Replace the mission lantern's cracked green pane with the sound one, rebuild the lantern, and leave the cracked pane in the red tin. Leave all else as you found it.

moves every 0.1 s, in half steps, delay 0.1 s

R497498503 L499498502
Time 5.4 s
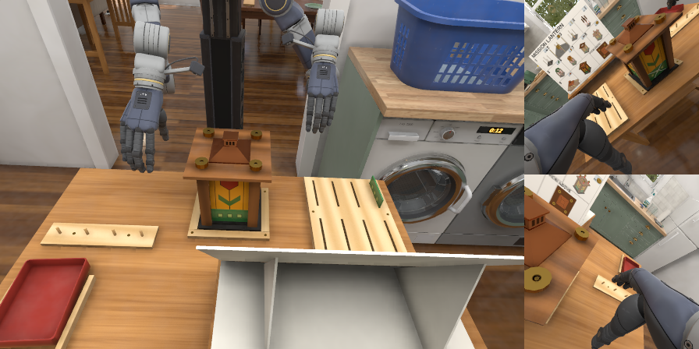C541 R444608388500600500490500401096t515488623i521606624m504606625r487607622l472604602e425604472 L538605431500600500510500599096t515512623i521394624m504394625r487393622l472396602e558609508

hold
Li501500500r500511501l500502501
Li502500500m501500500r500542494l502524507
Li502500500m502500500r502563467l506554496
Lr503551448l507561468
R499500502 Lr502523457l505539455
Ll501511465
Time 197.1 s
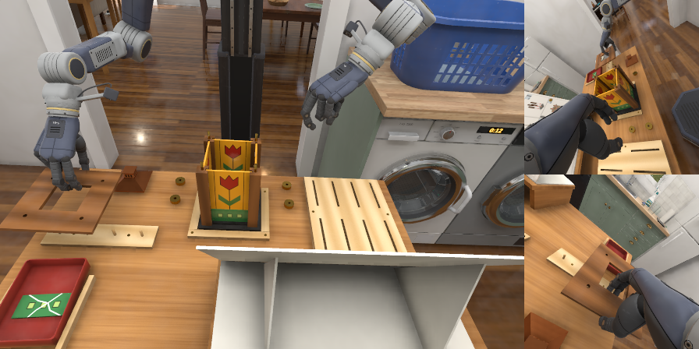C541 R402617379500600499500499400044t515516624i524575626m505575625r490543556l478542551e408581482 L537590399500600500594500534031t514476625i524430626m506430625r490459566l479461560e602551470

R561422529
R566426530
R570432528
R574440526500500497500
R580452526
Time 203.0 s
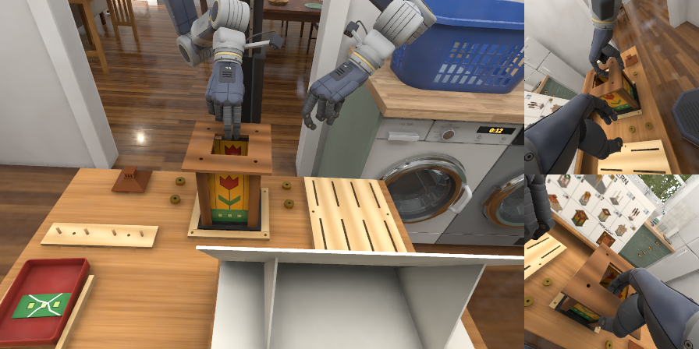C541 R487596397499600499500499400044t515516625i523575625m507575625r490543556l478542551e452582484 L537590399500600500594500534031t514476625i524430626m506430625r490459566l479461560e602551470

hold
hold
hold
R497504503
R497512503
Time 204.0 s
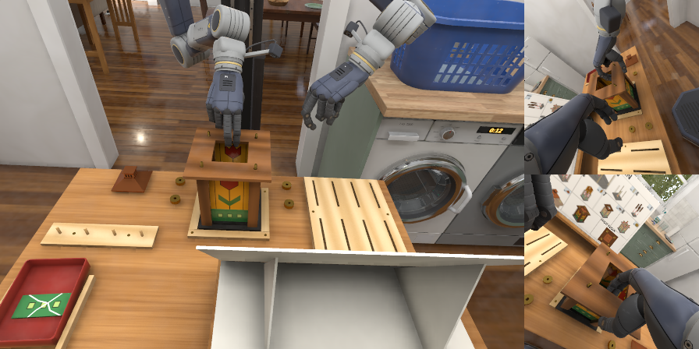C541 R487600397499600499500499400046t515514625i524575625m507575626r490543556l478542551e449583484 L537590399500600500594500534031t514476625i524430626m506430625r490459566l479461560e602551470

Rt500498500i499503500m500503500
Rt500497500i500504500m500504500
Rt500492499i500510500m500509500r500498504l500499503
Rt500495500i501507500m500506500r500499503
Rt500498500i500503500r500498507l501498506
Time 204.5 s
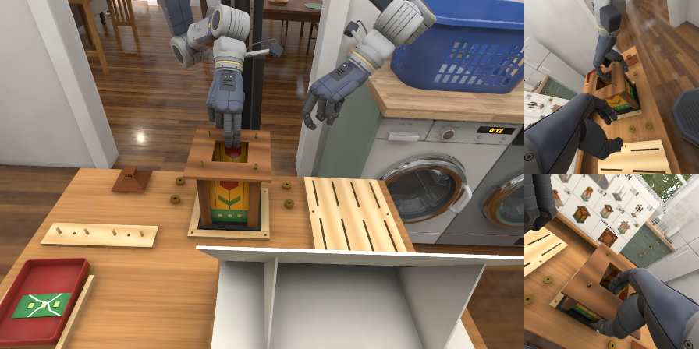C541 R487600397499600499500499400062t515507624i523585626m507584626r490542559l478541553e449583484 L537590399500600500594500534031t514476625i524430626m506430625r490459566l479461560e602551470

Rt500501500r500499504l500499503
Rt500502500m499500500r500500504
Rr500500502l500500502
Rr500500502
Rr500500502
Rr500500502l501500502
R497496503r500499501 L497502500t501502500i500497500m500498500
R497476503r500499501 L493518497
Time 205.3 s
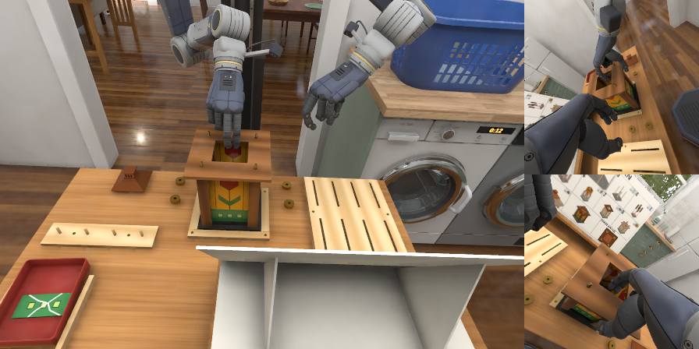C541 R487600397499600499500499400060t515509625i523584626m506584626r490541566l479539559e449583484 L537590399500600500594500534032t514476625i524430626m506430625r490459566l479461560e602551470

R494452501t500504500i500496500m500496500 L486538489m500498500e493510489
R479444491493498499500t500512500i500489500m500488500 L479558481
R459450480486496499500i500489500 L479572475t500501500
R443470472480494499500t500509499i500496500m500495499r500500499l500500499 L478570477
R435490469478494498500t500501500i500497500m500498500r499500500l500500501 L478560480
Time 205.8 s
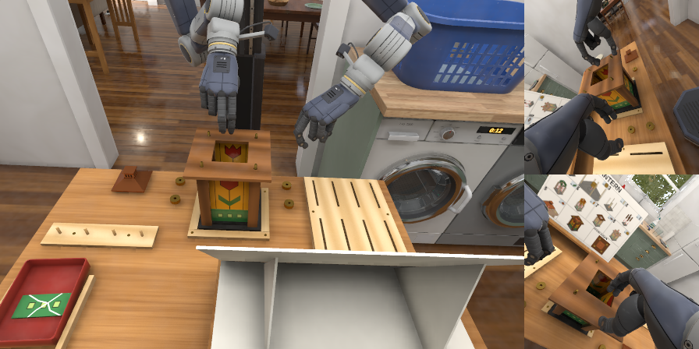C541 R482588394500600491502491400040t515519625i523574626m506574626r490540566l479539559e450583483 L534604394500600501594500534036t515478625i524427626m506428625r490459566l479461560e597557465

R437496467478492498500t500504499i500496499m500496499r500500499l500499500 L479556481
R443496469478492498500t501516496i499489498m500489497r500500498l500500498e340502450 L480556484
R447498473481492498500t500506499i500497499m500497499r501500500l500500499e347486457 L483554486
R448504479486490499500t499496501i501503501m500504501r500500501l500500501e377474481 L484552485
R452512487493484502500e397468494 L484562485
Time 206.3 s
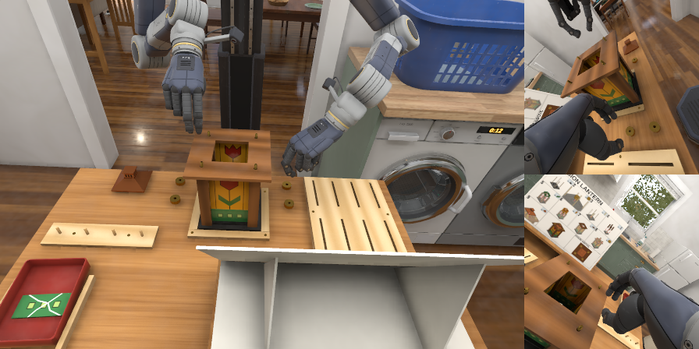C541 R466588384502596473509473404023t516530622i523567624m506567624r490540565l479539558e412582474 L528621389500600501594500534036t515479625i524427626m506428625r490459566l479461560e591563461

R454520494502478504500 L483572489
R458528502509472505500i500501500 L488562496e478516490
R464530507513468506500 L492544501e485510493
R465530508515468507500 L494524501
R467532509515468507500
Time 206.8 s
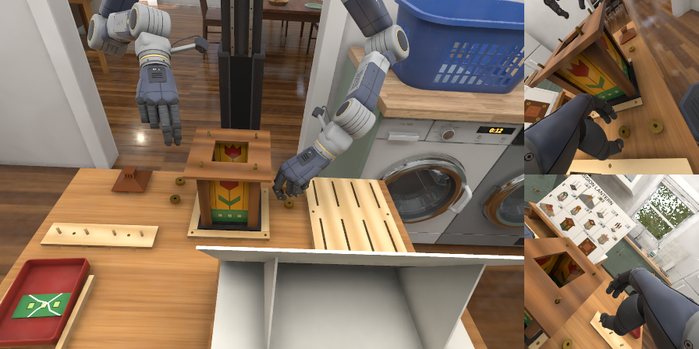C541 R454595383504598479534479408036t514522624i524572625m506573625r490540566l478539560e389570472 L525637386500600500594500534036t515479625i524427626m506428625r490459566l479461560e585567458

R468532511516468505500
R470532509518468507500
R471532507515468507500 L500498503
R475534508513468506500
R485540509510468503500
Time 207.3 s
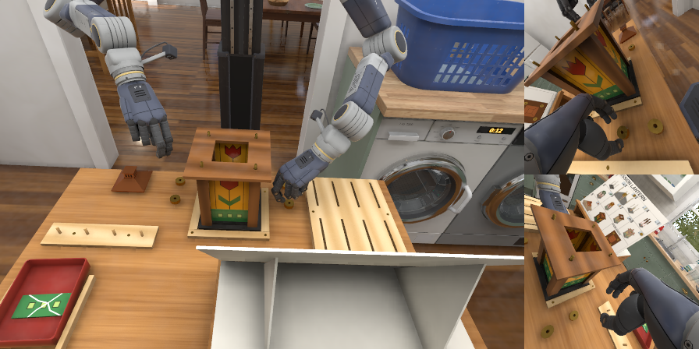C541 R445604386501600495562495422036t514522624i524572625m506573625r490540566l478539560e374554464 L525637386500600500594500534036t515479625i524427626m506428625r490459566l479461560e585567458

R495544506506466502500
R503548505503464500500
R507552503501464498500
R509554505500464500500
R512554504500464500500
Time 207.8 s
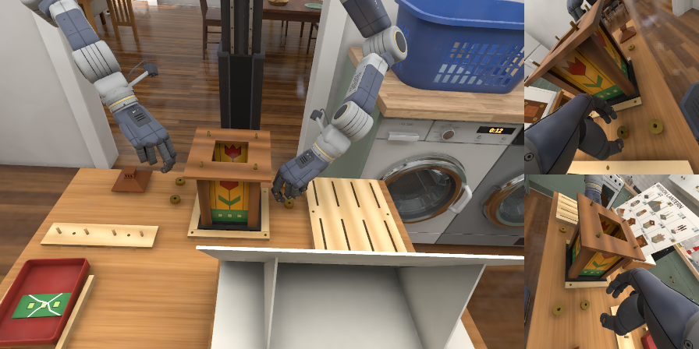C541 R445618387500600500584500446036t514522624i524572625m506573625r490540566l478539560e373550456 L525637386500600500594500534036t515479625i524427626m506428625r490459566l479461560e585567458

R513560503500470500500
R514566501500478500500
R514558501499488502500
R512546502
R506526502500498500500
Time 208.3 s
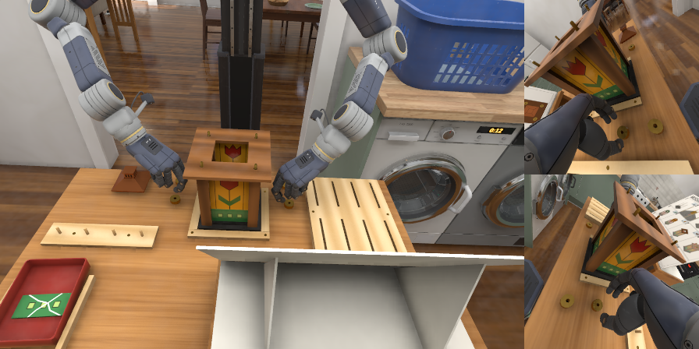C541 R448634387500600500594500465036t514522624i524572625m506573625r490540566l478539560e380558451 L525637386500600500594500534036t515479625i524427626m506428625r490459566l479461560e585567458

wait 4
R502500501
hold
R502498501
hold
hold
hold
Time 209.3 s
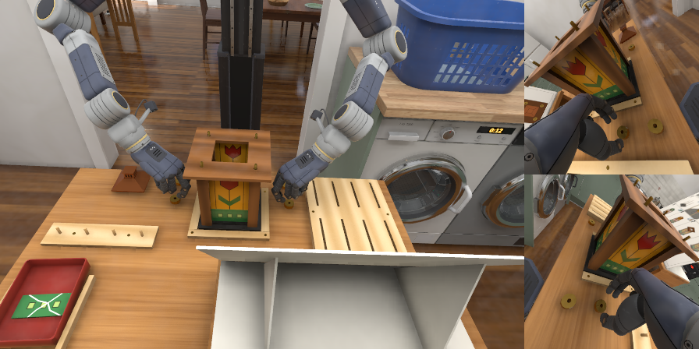C541 R449637387500600500594500466036t514522624i524572625m506573625r490540566l478539560e381558451 L525637386500600500594500534036t515479625i524427626m506428625r490459566l479461560e585567458

R502518501 L500518503
R503536503 L500536503
R503538503 L500538503
R502532501e513512497 L502532501
R500520503e507504498 L500518503
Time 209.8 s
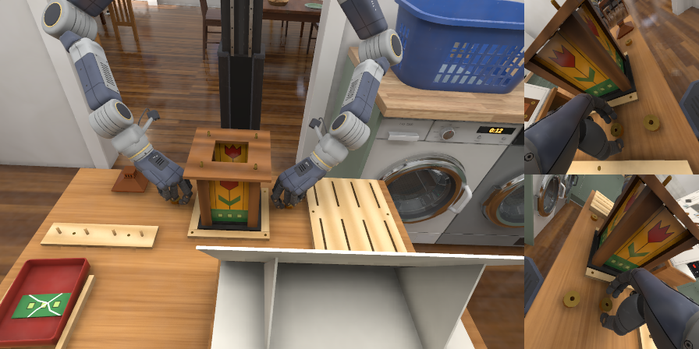C541 R450645387500600500594500466036t514522624i524572625m506573625r490540566l478539560e384562451 L525645386500600500594500534036t515479625i524427626m506428625r490459566l479461560e582570458

hold
L500500503
Rt501504500i500496500m500496500 Lt500495500i500505500m500504500
Rt501505500i500495500m500489500 Lt500494500i500506500m500510500
Ri500495500m500490500 Li500506500m500505500
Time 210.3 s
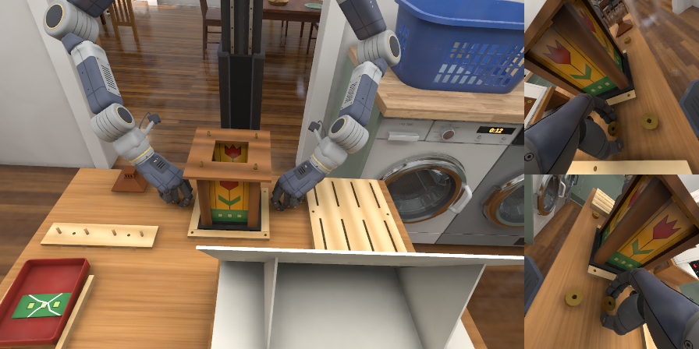C541 R450645387500600500594500466029t515525624i524569625m506568625r490540566l478539560e385562450 L525645386500600500594500534030t515477625i524431626m506432625r490459566l479461560e582570458

Rt500504500i500495500m500495500 Lt500494500i500506500m500505500
Rt500504500i500495500 L499500502t500494500i500505500m500503500
Rt500503499i500499499m500498499 Lt500497499i500501499m500501499
Rt500507498i499498499m500495498r500500497l501501498 Lt501490497i499504498m500504498r500500499l500499499
Rt501511497i499496498m500493497 Lt501482495i499508498m500508497r500500497l501500497
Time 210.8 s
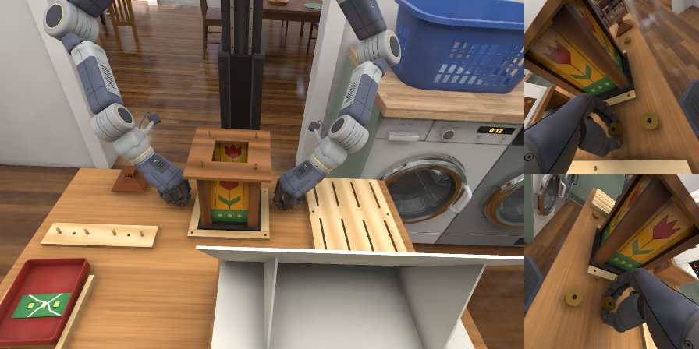C541 R450645387500600500594500466021t515528624i524565625m506564625r490540566l479539559e385562450 L525645386500600500594500534022t515473625i524436625m506436625r490459566l479461560e582570458

Rr500500497l501500497 Lt502478493i499511497m499510496l501500497
Rt501512497i499495499m500492497r500500497l501500497 Lr500500497l501500497
Rt500512497r500500497 Li498511496m499510496r500500497l501500497
Rt500514496i499494499m500491497r500500497l500500498
Rr500500497l500500498 Lr499500497l500500498
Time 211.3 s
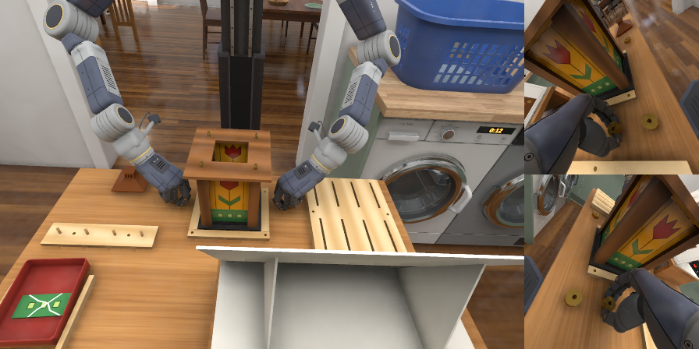C541 R450645387500600500594500466020t516528624i523563625m506562625r490540561l479540555e384562450 L525645386500600500594500534018t516470624i524437625m505437625r491460561l480461555e582570458

R499494502t500515496l500500498 L500496503i498511497r499500497l500500498
R499476502i499494498r500501497l500501498 L500478503
R500454500t500516495m499490496l500501498 L500454500t501479493r500499497l500499498
R495432496i499493498 L504430495e526478493
R492416491r500501499l500501499 L508414491e533470488
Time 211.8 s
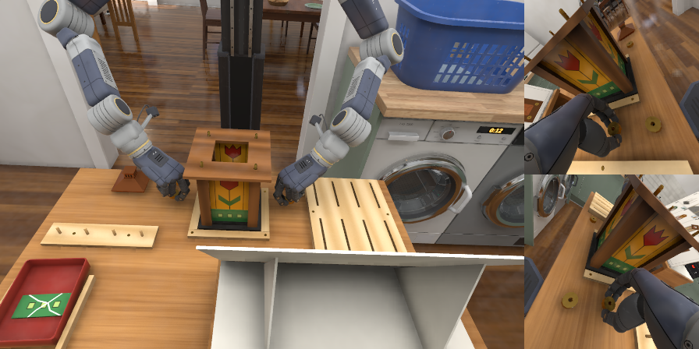C541 R449636386500600500594500466019t515529624i523563625m506562625r490541557l479541552e381558450 L525636386500600500594500534018t515470624i524437625m505437625r490459557l479460552e585567458

R490406487e469454488 L510408488e531468484
R488404486t501517495r499501499l500501499e471454485 L513406484r500499499l500499499e528468481
R487406484t501518495i499492498m500489496r499501499e476454486 L513404484e526466477
R487406482t501519494i499492497r499502499e478456485 L511404483e524462473
R488406483e483456483 L508406483e521462471
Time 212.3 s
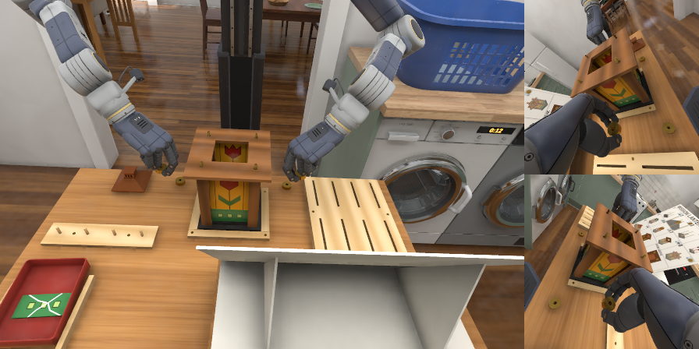C541 R446610381500600500594500466019t516529624i523563625m506562626r490542556l478542551e373545447 L528610381500600500594500534018t515470624i524437625m505437625r490458556l478459551e593557453

R493410484t500519494m500489495r500501500e485456480 L505410484e518462468
R507420482e494462472 L494422482e510464462
R526434480e504470463 L475436480e501470454
R549454478e517476450 L452454477e488478444
R566472476e529484439 L433470474e475484439
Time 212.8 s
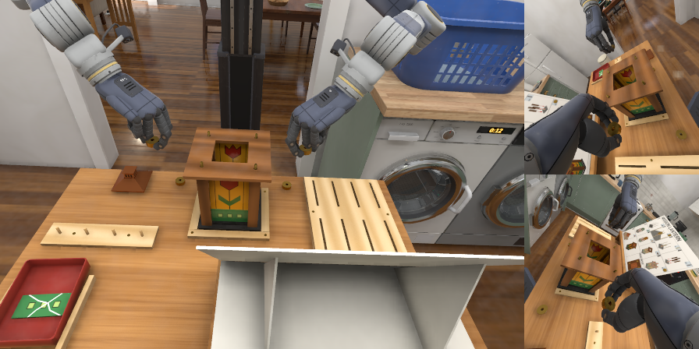C541 R451590376500600500594500466019t515529624i523563624m507562625r490543556l478542551e373535438 L523590375500600500594500534018t515470624i524437625m505437625r490458556l478459551e595549442

R580482474e541488433 L420482474e466486434
R587490475e550492432 L415490475e457488435
R576500479e548496444 L424500480e459494446
R558508485 L442508486e465500461
R533518494 L467520494e477508481
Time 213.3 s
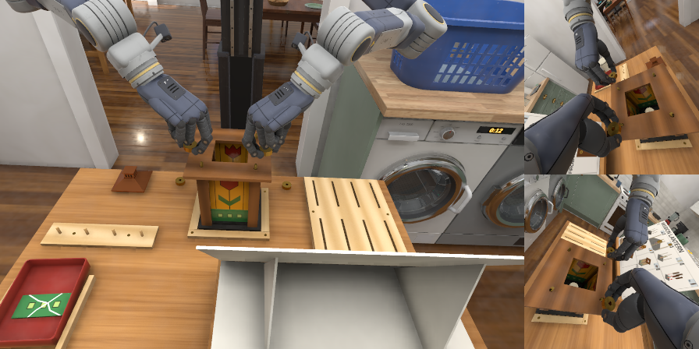C541 R471589369500600501594501466019t515529624i523563624m507562625r490543556l478542551e384533422 L503589368500600501594499534018t515470624i524437625m505437625r490458556l478459551e585546426

R516526500 L486526499t500480493r500499499l500499500
R503518503 L497518503
hold
hold
R500500503498500499500
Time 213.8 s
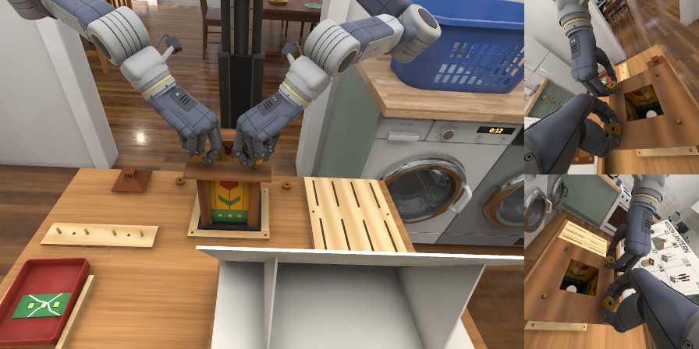C541 R473593368500600500594500466019t515529624i523563624m507562625r490543556l478542551e386535421 L501593368500600500594500534018t514470624i524437625m505437625r490457555l478458551e583548426

hold
R500498503
R500498503 L500500503
R500506503 L499506504
R502514501 L499514504
R502516501 L499516502
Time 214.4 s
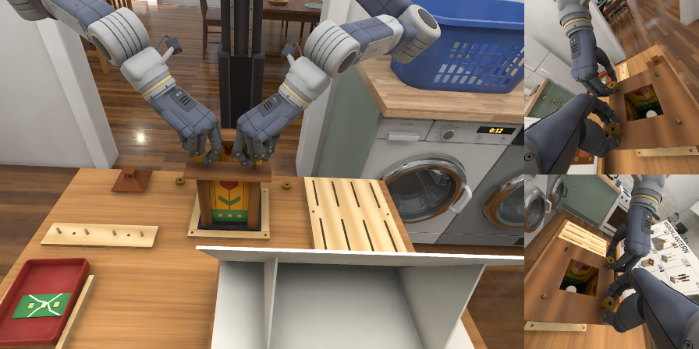C541 R473594368500600500594500466019t515529624i523563624m507562625r490543556l478542551e386537422 L501594368500600500594500534018t514470624i524437625m505437625r490457555l478458551e583549427

R500514503 L500514500t503480494i498511496m501510496
L500508503
hold
R500500503
hold
hold
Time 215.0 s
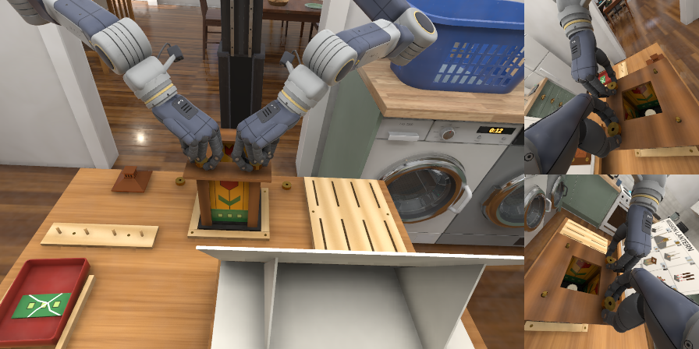C541 R473597368501600500594499466019t515529624i523563624m507562625r490543556l478542551e387538422 L501597368500600500594500534019t514471624i523438625m507437625r490457555l478458551e583550427

Lt502480494m499509497
R500500503500518500500 L500500503500518500500
R499500504502550501500e498532522 L500500503500550500500
R499500504502572501500t502519494i499494499m499488495e508560532 L500500503500572500500
R499500502500582500500 L500500503500582500500
R499500502499584502500 L500500503500584500500
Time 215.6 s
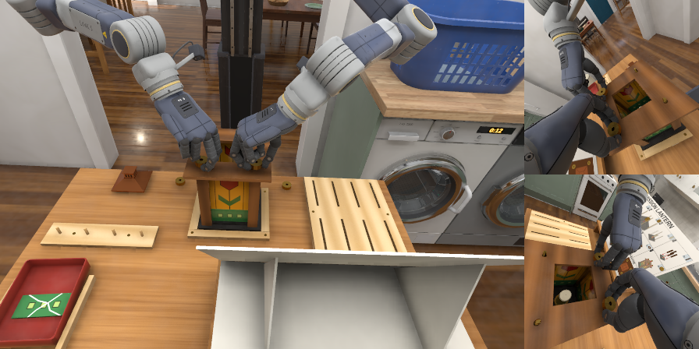C541 R473597368500600500567500426019t514529624i524563625m506563625r490543556l478542551e388547427 L501597368500600500599500486018t515471624i523437625m506437625r490457555l478458551e576546419

R500500503499590502500 L500500503500590500500t502482495i499510497
R500500503500600500500t502518494i499492497 L500502503500600500500e412454434
R500500503500608500500t501509498i500496499m500494498 L500502503501606498500t501491498i499505499m500504499
R500500503499610502500t500501500i500501500m500500501e597526463 L500500503501610498500t500499500i499500500m500499500
R500500503500578503500t500499500i500502500m500502500 L500500503500578500500t499501500i499498500m500498500
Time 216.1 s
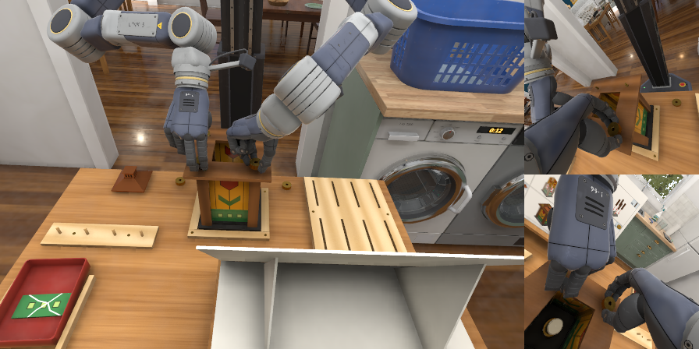C541 R473596368501600500478500403020t515528624i524563625m506563626r490543556l478542551e406559424 L501597368500600500545500411020t516472625i523437625m506437625r490457555l478458551e552535404

R500502503500524503500t500498499i499503500m500503499 L502502501500522500500t499502500i500497500m500497500
R500502503500474503500t501497499i500504500m500504499 L500504503498472499500t499503500i500497500m500496500
R500500503500438500500t501497500i500504500m500504500 L500502503498440499500t500504500i500496500m500494500r500501502l500501501
R500500503500416500500m500504500r500499501l500500501e426478525 L500500503500418500500i500496500m500496500r500502506l501503503e580528531
R499500504500400500500i500502500r500498504l500498504 L500500503500400500500r500501504l500501504
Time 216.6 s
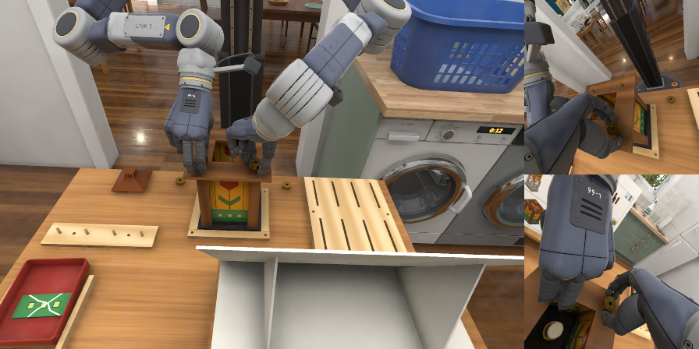C541 R473597368500600500506500400030t515524624i524569625m506568625r490543556l478542551e400557426 L501597368500600500569500427030t515476625i523431625m506431625r490458558l478459552e560538407

R499498504500398500500r500499503l500499503e427450514 L502498504500398500500r500503504l500501503
R500498503500408500500r500499506l501498505 L500498503499406502500r500501505l501501505
R499498502501414498500l500500503 L500498503499414502500t500499500e560528553
R499498502501418498500r500500504l500500503 L502498501500420500500r500499503l501500504
R498496499500422497500r500500502l500500502 L500498503500422500500r500500502l500500502
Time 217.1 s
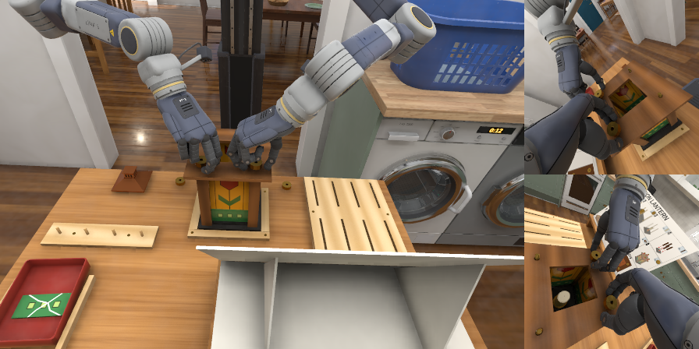C541 R473597369499600500580501441031t515523624i524570625m506570625r490541563l478540557e387543426 L501597368501600500600499507031t515476625i523430625m506430625r490460565l479461559e579547423

R501496498500422497500r500500502 L499500504499422502500
R502498501500420497500l501500501 L500498503499420502500e520512529
R500498503500418500500l501500501 L500498503502418501500
R502498501500416500500r500499501 L500500503500416500500
R502498501500412500500l500499501 L499500502500414500500t500498500i500501500
